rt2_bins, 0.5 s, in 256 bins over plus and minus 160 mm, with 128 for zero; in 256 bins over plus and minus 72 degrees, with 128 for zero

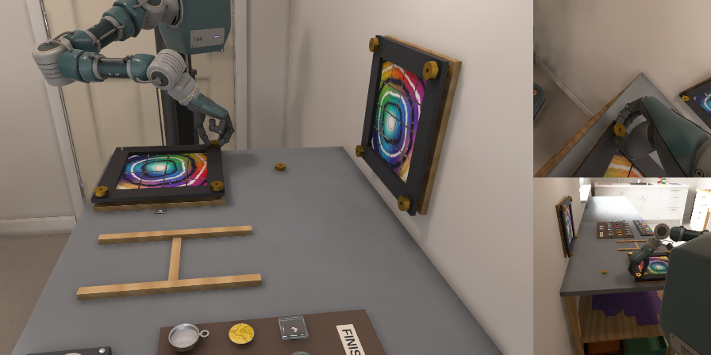R 470 -221 47, 1 0 -100, 36 93 0, 19, tips 13 32 124, 25 66 125, 6 66 125, -10 41 56, -22 42 51. Base. Camera 1305 -776 452, -66 59 -46, 66 75 2

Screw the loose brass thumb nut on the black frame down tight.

0 128 128 128 128 128 105 244 129 125 130 128 130 128 128 130 128 127 129 128 128 128 128 128 128 128
